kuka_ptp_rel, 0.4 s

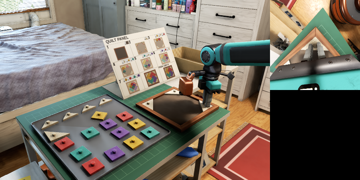R joints 10 -2 110 0 72 -74, 614 -96 888, 0 0 -100, -90 44 0, 16. Camera 92 699 1411, 71 -54 -45, -61 -79 -1

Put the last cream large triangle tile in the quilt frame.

PTP_REL {A1 -0.07, A2 -0.10, A3 -0.24, A4 0.00, A5 0.33, A6 0.07}
GRIP(29.7)
